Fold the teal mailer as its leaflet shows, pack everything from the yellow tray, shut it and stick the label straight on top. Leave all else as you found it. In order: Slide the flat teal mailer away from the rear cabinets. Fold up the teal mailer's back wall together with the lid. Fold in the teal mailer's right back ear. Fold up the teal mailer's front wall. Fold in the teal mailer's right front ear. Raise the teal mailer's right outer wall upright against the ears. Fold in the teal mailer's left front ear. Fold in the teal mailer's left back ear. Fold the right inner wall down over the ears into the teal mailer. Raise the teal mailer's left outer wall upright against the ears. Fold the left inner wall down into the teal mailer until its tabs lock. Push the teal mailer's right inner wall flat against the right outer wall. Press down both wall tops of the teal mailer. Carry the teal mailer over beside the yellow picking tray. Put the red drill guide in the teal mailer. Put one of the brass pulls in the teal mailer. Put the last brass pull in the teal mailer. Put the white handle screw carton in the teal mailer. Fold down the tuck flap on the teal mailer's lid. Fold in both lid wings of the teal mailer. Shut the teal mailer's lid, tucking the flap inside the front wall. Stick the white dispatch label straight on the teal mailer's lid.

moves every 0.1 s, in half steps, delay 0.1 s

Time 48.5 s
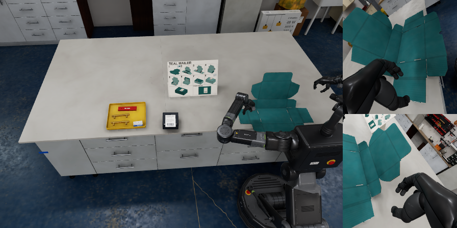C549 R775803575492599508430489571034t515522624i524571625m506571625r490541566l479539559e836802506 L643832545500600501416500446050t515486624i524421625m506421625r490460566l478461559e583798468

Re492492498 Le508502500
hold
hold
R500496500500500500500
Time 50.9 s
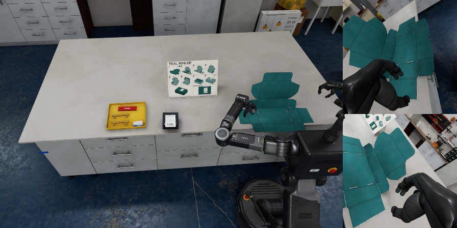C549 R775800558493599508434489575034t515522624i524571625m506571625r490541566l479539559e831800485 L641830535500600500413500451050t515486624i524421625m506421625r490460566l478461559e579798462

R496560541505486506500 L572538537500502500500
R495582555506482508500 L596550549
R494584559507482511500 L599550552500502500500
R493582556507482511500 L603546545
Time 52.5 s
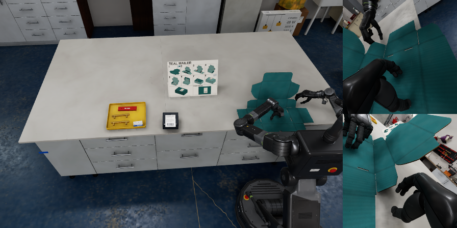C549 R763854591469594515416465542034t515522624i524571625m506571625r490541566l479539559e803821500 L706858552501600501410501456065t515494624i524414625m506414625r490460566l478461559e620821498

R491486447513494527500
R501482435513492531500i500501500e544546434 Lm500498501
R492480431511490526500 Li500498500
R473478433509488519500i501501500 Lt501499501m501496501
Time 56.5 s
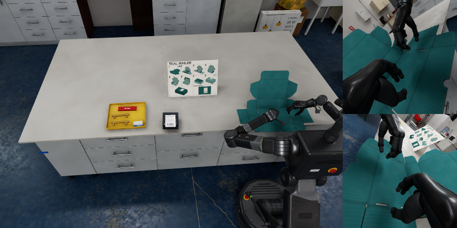C549 R734849554488599504406487531040t515519624i523574625m506575625r490541566l479539559e812827488 L693848538516596522439527425029t515472623i524427625m506429625r490460565l479461559e602827479

R397524527493512481500 L490502445522472484500i500501500
R442522519 L498504460516482490500
L502502482508492496500t500501500
R504500499502500501500
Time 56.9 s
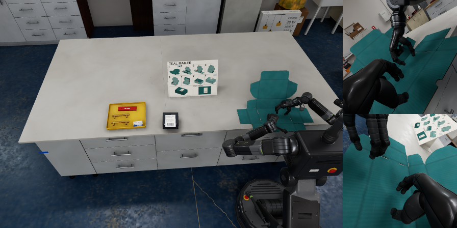C549 R717853558499600500407499537044t515518624i523577625m506577625r490541566l479539559e795826501 L690848530520591536455541421036t515478624i524428625m506427626r490460566l479461560e599835465

L504500499
R501500498
hold
R498504499 L500500492503498499500
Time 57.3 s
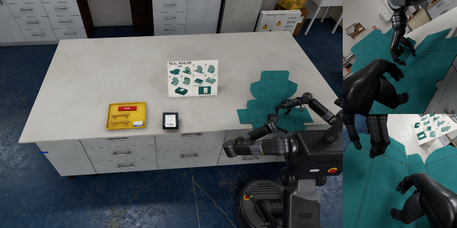C549 R718853558499600500407499537044t515518624i523577625m506577625r490541566l479539559e796826500 L691848530520591536455541421036t515479624i524428625m506427626r490460566l479461560e600835464

R492522500501502498500 L507508471512492495500
R485540500499504497500 L516518448522484490500
R488544498 L522526431528480486500
R496536499 L523530434529480486500
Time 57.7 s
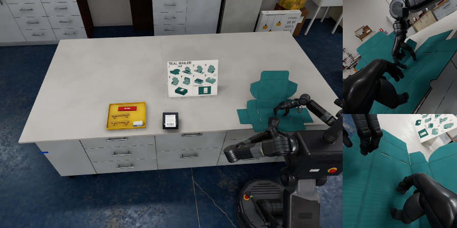C549 R716858559500600500408500538044t515517624i523576625m506576625r490541566l479539559e794827500 L693850524521586546462550422036t515479624i524428625m506427626r490460566l479461560e601840457

L520540456524486489500
R503530499t500501501 L517544480519492493500e527526429
Rt501501501i501501500m501500500 L509532497
Ri501502500 L503512503
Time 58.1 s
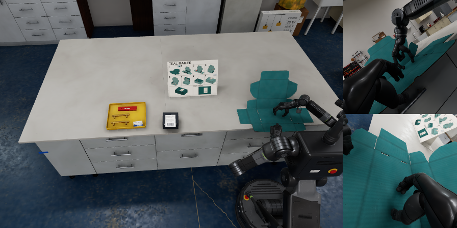C549 R715858559500600501408499538044t514517624i523575625m506576625r490541566l479539559e793828500 L696857516523577560473564428036t515479624i524428625m506428626r490460566l479461560e608850437

hold
Rm500500501
Rt501502501i501503501
Rm500501501
Rt501503501
R503530497 L500500508
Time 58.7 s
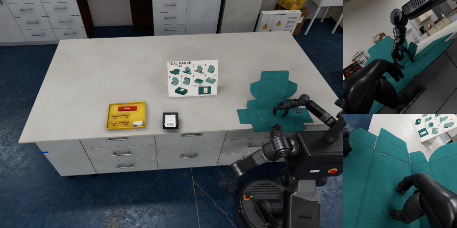C549 R715858559500600501408500538044t515516624i524575625m507576625r490541566l479539559e793828500 L696858516523577560473564428036t515479624i524428625m506428626r490460566l479461560e609850436

Ri500503501
Ri500503501
Rt501503500
Ri500504500
hold
Rt501504500m499501500 L500504506
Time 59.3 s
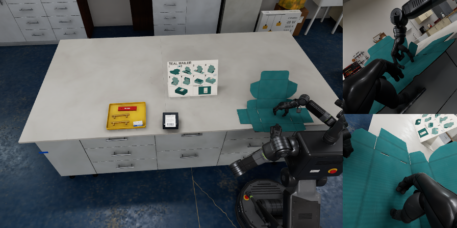C549 R715858559500600501408500538044t515517625i524576626m507576625r490541566l479539559e793828500 L696858517523577560473564428036t515479624i524428625m506428626r490460566l479461560e609850436

L500512515503500499500
L498514527505500497500
L496506539508500496500
L496486539510500495500
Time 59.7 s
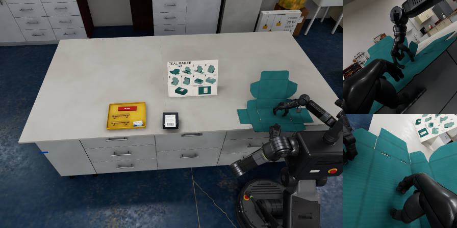C549 R715858559500600500408500538045t515517625i524577625m506577625r490541566l479539559e793828500 L696860520523575562474566430036t515479624i524428625m506428626r490460566l479461560e609850436

L498464527514500494500
Rt501504500 L499446516514500496500e498498512
Rm500501501 L498432520507498498500e494494538
Rm501501501 L494424538495498503500t499495500
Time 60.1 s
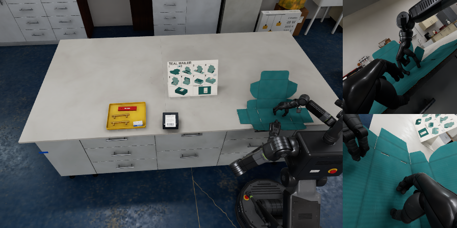C549 R715858559500600501408500538045t515517625i523577625m506577625r490541566l479539559e793828500 L696853525526569568476573436041t516484625i524428625m506428626r490460566l479461560e610851438

L489418562481496507500t499493499
L484428579469498511500t498491499
Rt501504500m501500500 L482454584462498513500t498488499
Ri501502500 L481488582462500515500t498488499
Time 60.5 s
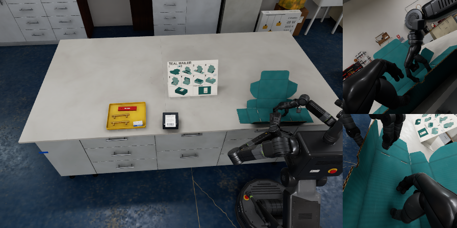C549 R715858559500600501408500539045t515517624i524577625m506577625r490541566l479539559e793828500 L694839536521578558474562426042t517485625i524428625m506428626r490460566l479461560e609847457

L484510579460500515500t497488498e508450595
Ri501501500 L487524574460500515500t496490498
L490536566462500513500
Ri500500501m500499501 L494532546467500513500t495500499i500495500m500495499
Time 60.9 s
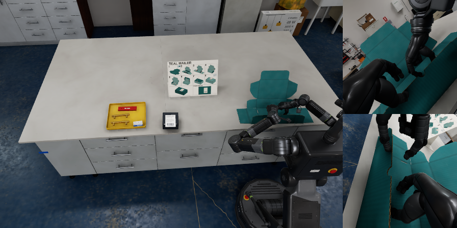C549 R716858559500600501408500539045t515518624i524578625m507577625r490541566l479539559e793827500 L692842549513592536469538413033t517475624i524428625m506428626r490460566l479461560e611838477

Rt500503500 L496512511474498511500t495510500i500490500m500490499
Ri500499501 L500496481479496508500t496518501i500487500m500487500
Rm500499500 L503494465479498506500t497518500
L504506466479500506500t499514500
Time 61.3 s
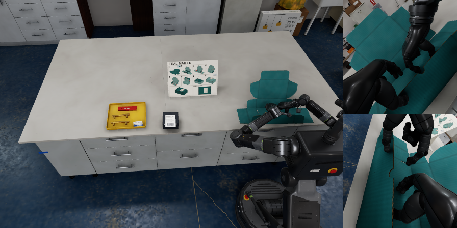C549 R715858559499600501408499539044t515517624i524577626m507576626r490541566l479539559e793828500 L691844549507598519469520407056t513487624i524416625m506416625r490460566l479461560e615834484

L505520472477500507500t500508499
Ri500500499 L503532482476500509500t501504500
L501540496476500509500t501501500
L501542503472500508500t502498500
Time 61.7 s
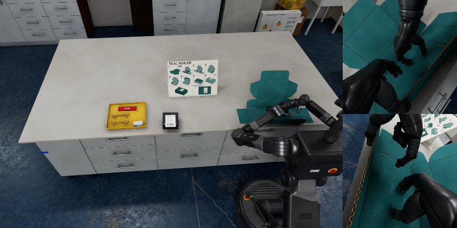C549 R715858559500600501408499539044t515517624i524577626m507576625r490541566l479539559e793828500 L691848543501600504468504405070t513499624i524414625m506414626r490460566l479461560e618834487

Rm499500500 L501538498467500511500t502497500
Ri500499500 L502534494467500511500t501496501
L501532498479500508500t501496501
Rm500501500 L501530503t501496501
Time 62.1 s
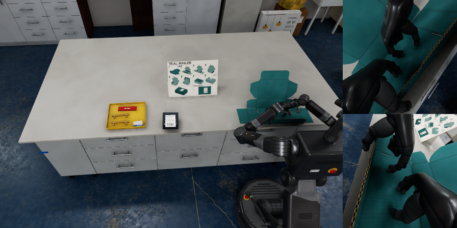C549 R715858559500600501408500538044t515517624i524577625m506576625r490541566l479539559e793828500 L691855541495599484469483406068t515497624i524414625m506414626r490460566l479461560e622833490

L499530502t501495500
Rt501504500 L498530499t500496500
L498530499
Ri500498501 Lt500498500i501497500m500497500
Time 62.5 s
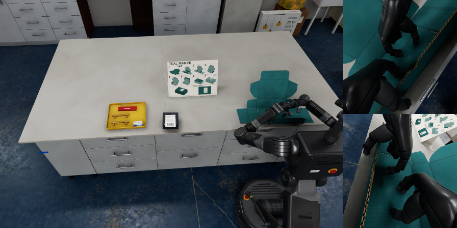C549 R715858559500600501408500539044t514517624i524577625m506577625r490541566l479539559e793827500 L692857542495599485469484406061t515493624i523416625m506416625r490460566l479461560e623834490

Li501496501m501496501
Li501495501m501494501
R505528497 Li501494501
R505506497 Lt499499500i501493501m501493501
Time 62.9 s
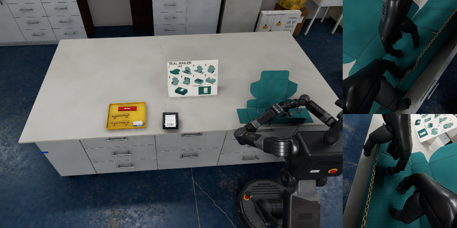C549 R715858559499600501408499539044t514517624i523576626m506577625r490541566l479539559e793828500 L692857542496599486469485406060t515492624i523417625m506417625r490460566l479461560e623834490

R507480498498498499500t502504500i500496499m500498500 Li501492501
R537452490501492509500t501504500i501494499m500496500 Lt499500500m500492501
R572430483508486521500m500496500 Li501490501
R600428477510482528500t500504500i500498500m500498500 Li501489500m500492501
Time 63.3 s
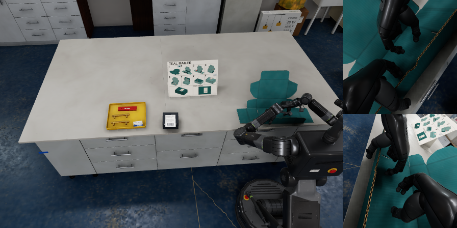C549 R719852557496600501407496536037t516522624i524573625m506574625r490541566l479539559e795827500 L692857542496599486469486406060t515492624i523418625m507415625r490460566l479461560e623834490

R603428473509482530500t501519496i499491499m500492498r500500498l500501498 Li502488500
R598442468507484530500t500501500i499500500m500499500r500500501l500501500 Lt500501501i502487500m500493502
R597456457507488532500t499495501m500500501r500500501l500500501 Li502487500
R597468451507490532500i500504501 Li502486500
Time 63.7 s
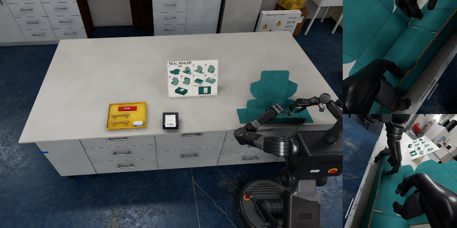C549 R738839551476597507406475524024t516530623i523568625m506570624r490540565l478539558e813826489 L692857542496599486469486406062t515493625i523417626m506414625r490460566l479461560e622834489

R595472450505492531500 Li502486499
R584490447504492526500 Lt500502500i502492500m500496501
R573514441503492524500 Lt500497500i501500500m500502501r500500499l500500499
R554548435502492515500 Lt501491500i500504500m500505500r500500497l500500497
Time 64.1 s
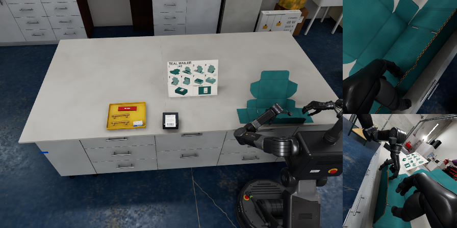C549 R755835540457590510412456517034t515522625i523571626m506572626r490540566l478539560e827826471 L692857542496599486469486406064t515494625i523417626m506414625r490460566l479461560e622834489

R538572432499494510500 Lt501485499i500506499m500507499l501500497
R515582452499494504500 Lt501491500i500503500m500504500r500500497
R497580484 Lt500494499i500506500m500506500r500500497l501499498
R491556529 Lm500505500l501500498
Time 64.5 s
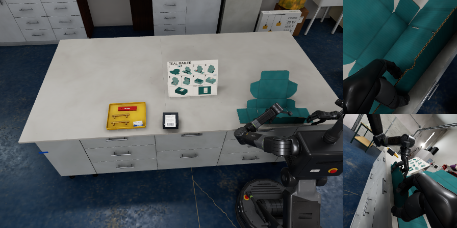C549 R762848528451587509414450514034t515522625i523571626m506572626r490540566l478539560e832829454 L692857543496599486469486406048t516483625i523421625m506419624r490460563l479460557e623834490

R495530563 Lt500500499m500504500r500500497l500500498
R491506583500500500500 Li501506500r500499498l500500498
R478500585 Lr500498499l500500499
R458498575 Lt499501501m500500501r500499501l500500501
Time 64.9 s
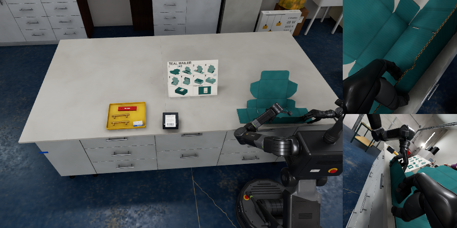C549 R760854540450586508415450513034t515522625i523571626m506571626r490540566l478539560e825833461 L692857543496599486469486406045t516483624i523422624m506424624r490460560l479460554e623834490

R440496563 Lt499502501i500505501r500500502l500500502
R424494543e460506553 Lr500500503
R417492524 Li500504501l501500502
R419494504m500501500 Lm500499500r500500502
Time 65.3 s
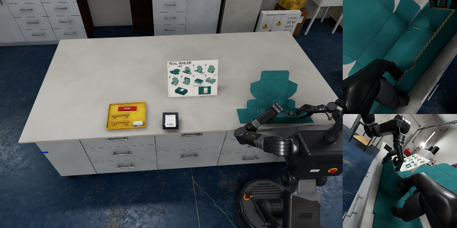C549 R748853551451587508414450513033t515522625i523571626m506570625r490540566l478539560e816835475 L692857543496599486469486406047t515485625i523422625m506424625r490459562l478460556e623834490

R428498488
R445500481 Ll500501501
R464500482i501502500 Lr500500501
R516496501
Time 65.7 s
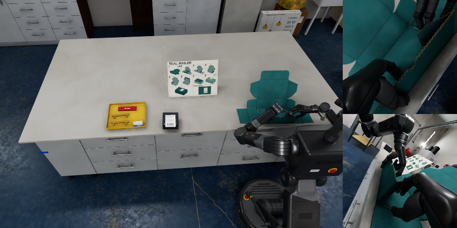C549 R736853549451587508414450513033t515522625i523570626m506571625r490540566l478539560e812837477 L692857543496599486469486406048t515485625i523422625m506424625r490459564l479461557e623834490

R569492520 Ll500500501
R609486521500502500500
R618486512499504502500
R615488519501512504500
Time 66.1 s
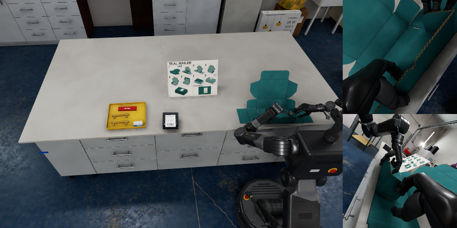C549 R749851552451586509415450514034t515522625i524572626m506571625r490541566l478539560e815835476 L692857543496599486469486406048t515485625i523422625m506423625r490459564l478461558e623834490

R608492536501520504500i500499500e530478484
R604500543501524503500
R599510533499522497500
R572516516
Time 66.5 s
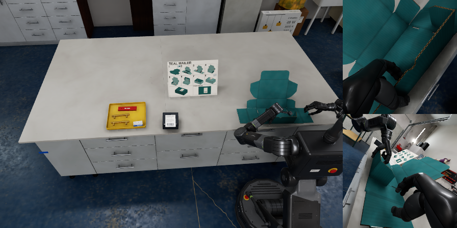C549 R771851558450585515419447524034t515522625i524571626m506571625r490541566l478539560e821831473 L692857543496599486469486406048t515485625i523422625m506423625r490459564l478461559e623834490

R539514504497504495500
R513508500499500496500
hold
hold
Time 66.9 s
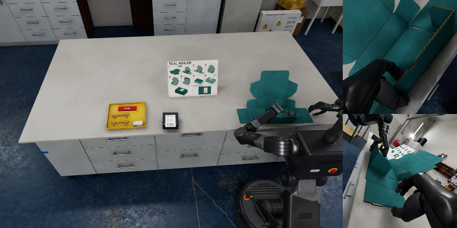C549 R779853559452586516418450528034t515522625i524571626m506571625r490541566l478539560e823830472 L692857543496599486469486406048t515485625i523422625m506423625r490459564l478461559e623834490

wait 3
R496498499
hold
hold
R498498499
hold
hold
R489510501
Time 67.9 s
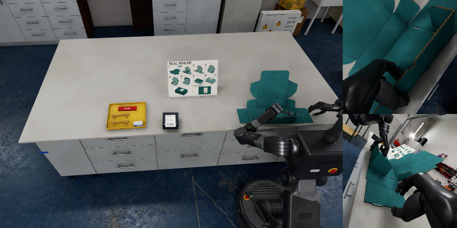C549 R779853559453586516418450528034t515522625i524571626m506571625r490541566l478539560e823830472 L692857543496599486469486406048t515485625i523422625m506423625r490459564l478461559e623834490

R483520501
R477520501498502499500
R479508500
R480502498
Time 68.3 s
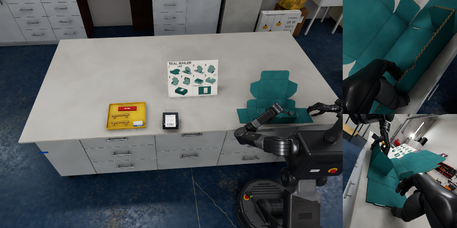C549 R777856559453587516418450528034t515523625i524571626m506571625r490541566l478539560e822831472 L692857543496599486469486406048t515485625i523422625m506423625r490459564l478461559e623834490

R485502500501500503500
R494502498506498514500t501499500
R501502496510498528500
R506504495511500537500
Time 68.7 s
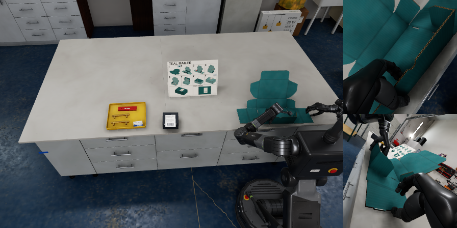C549 R775855559450585518420447528035t514521625i524571626m506571625r490541566l478539560e821832471 L692857543496599486469486406048t515485625i523422625m506423625r490459564l478461559e623834490

R508504496513500540500t502502500
R508504496515500540500
R506502495513500540500t503501500
R503498497510500535500
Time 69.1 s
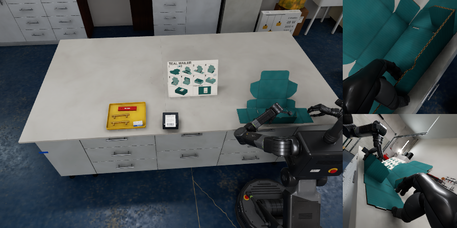C549 R777855558431568525435427522035t514522624i524571626m506571625r490541566l478539560e817838469 L692857543496599486469486406048t515485625i523422625m506423625r490459564l478461559e623834490

R499492497509498526500t503502500
R496482499507498519500e493504502
R492474498505500512500
R485464500501500504500t504506499
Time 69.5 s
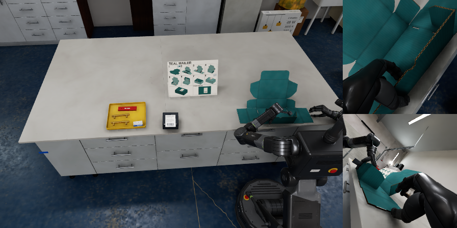C549 R778853558420553528450415517038t514518625i524571626m506571625r490541566l478539560e813841470 L692857543496599486469486406048t515485625i523422625m506423625r490459564l478461559e623834489

R477458499499500497500t504507499
R468454501495498490500t505509499
R460456502494498486500t505510499
R453460502492500479500t506510499
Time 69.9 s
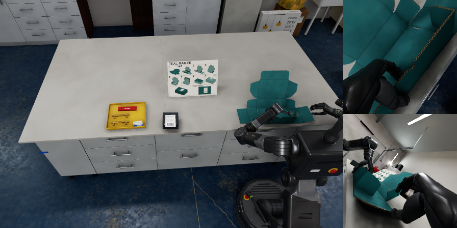C549 R776845558421555528448417518038t513518624i524571626m506571625r490541566l478539560e816840468 L692857543496599486469486406048t515485625i523422625m506423625r490459564l478461559e622834490

R455468503493500477500t504506500i500497500m500497500
R491502503493500483500t501499501i500494500m500495500
R534538506495500490500m500495500
R553568504t500497500i500494500m500495500
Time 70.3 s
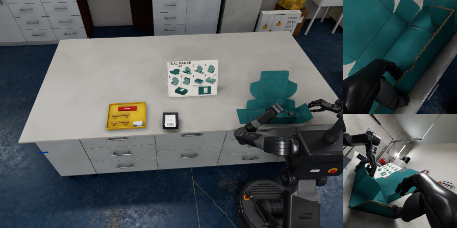C549 R770840558430567525436426522030t515524624i524568626m506569625r490541566l478539560e819836469 L692857543496599486469486406048t515485625i523422625m506423625r490459564l478461559e622834489

R544572501i500494500m500495500
R523562499i500494500m500495500
R504542499i500494500m500495500
R487522500501500503500i500494500m500495500
